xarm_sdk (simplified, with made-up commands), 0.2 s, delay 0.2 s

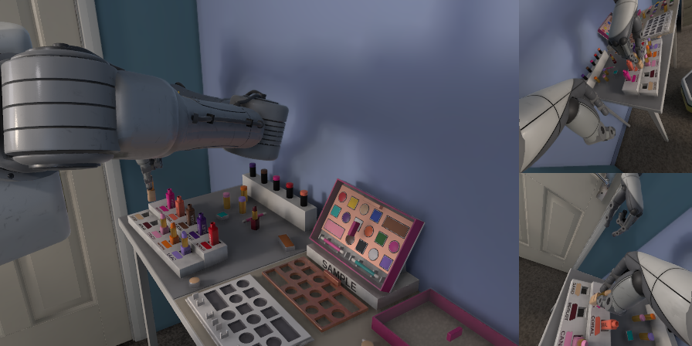R 476 293 133, -1 -2 -100, 51 86 -2, 1, tips 16 37 134, 18 59 135, 7 49 68, -11 47 60. L 524 502 161, 0 0 -100, -56 83 0, 14, tips 15 -29 135, 17 -73 135, 7 -47 80, -11 -43 71. Camera -79 -683 614, 64 66 -39, 71 -71 -3
right.set_servo_cartesian([476.4, 293.2, 132.9, -178.8, 0.2, 149.3])
right.set_gripper_position(9)
right.move_thumb(16.3, 36.6, 133.6)
right.move_index(18.4, 59.5, 135.2)
right.move_middle(7.0, 48.5, 67.6)
right.move_ring(-11.0, 46.6, 60.4)
left.set_servo_cartesian([524.2, 501.7, 161.1, 179.8, -0.1, -146.2])
left.set_gripper_position(118)
left.move_thumb(15.0, -29.0, 134.7)
left.move_index(16.5, -72.6, 135.4)
left.move_middle(6.7, -46.6, 79.9)
left.move_ring(-11.0, -43.4, 70.9)

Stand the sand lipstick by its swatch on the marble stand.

right.set_servo_cartesian([478.9, 332.2, 89.3, -179.7, -0.1, 154.5])
right.set_gripper_position(0)
right.move_thumb(17.5, 51.7, 128.5)
right.move_index(20.4, 44.5, 129.3)
right.move_middle(7.0, 48.5, 67.9)
right.move_ring(-11.0, 45.9, 60.5)
left.set_servo_cartesian([524.3, 501.4, 161.2, 179.8, -0.1, -146.2])
left.move_thumb(14.7, -29.1, 134.7)
left.move_index(15.6, -73.0, 134.8)
left.move_middle(7.1, -46.7, 80.1)
left.move_ring(-11.0, -43.4, 71.0)
